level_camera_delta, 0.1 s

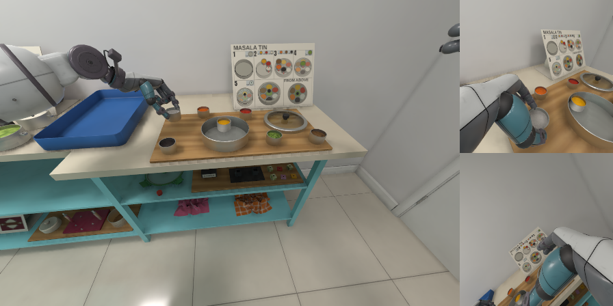R 329 31 257, -79 32 52, 54 -5 84, 119, tips 21 -14 152, 30 130 154, 6 130 155. L -221 279 573, 54 83 -14, -25 0 -97, 31, tips 21 -22 153, 22 -92 155, 9 -54 86. Camera 1244, 0 65 76, 100 0 0

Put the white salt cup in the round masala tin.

R500500500 L538489490500503500485t501490499i501510499m500500497
